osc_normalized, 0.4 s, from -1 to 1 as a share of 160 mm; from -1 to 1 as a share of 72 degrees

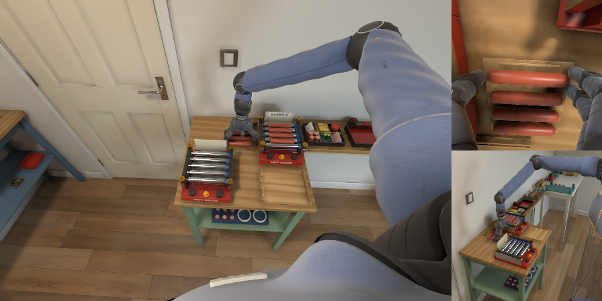R 796 -343 32, -1 -1 -100, 36 93 -1, 126, tips 0 -75 177, 15 74 178, -15 74 178. Base. Head -19 51. Camera 130 -32 867, 59 -20 -78, -33 -94 0

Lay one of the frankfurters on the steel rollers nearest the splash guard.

[-0.002, 0.004, -0.020, 0.000, 0.000, 0.000, -0.66, 0.000, 0.000, 0.000, 0.000, 0.000, 0.000, 0.000, 0.000, 0.000, 0.000, 0.000, 0.000, 0.000, 0.000]
